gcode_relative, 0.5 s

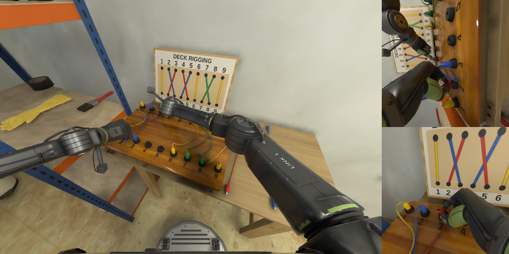R 678 165 83, 33 58 -74, 90 -42 7, 0, tips 14 37 123, 16 59 125, 7 45 63, -10 43 56, -22 41 51. L 486 309 83, 60 40 -69, -54 84 3, 0, tips 13 -37 123, 16 -59 125, 7 -45 63, -10 -43 56, -22 -42 50. Base. Head 0 46. Camera 101 1 525, 70 0 -72, 0 -100 0

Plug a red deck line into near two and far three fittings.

T1 G91 G1 X0.3 Y0.1 Z-0.3 A0.0 B0.0 C0.0 S0.0
T2 G91 G1 X-2.7 Y-0.7 Z0.1 A0.7 B0.2 C0.0 S0.0
T2 M100 (thumb) -0.4 -1.1 -1.0
T2 M100 (index) 0.0 1.9 -1.0
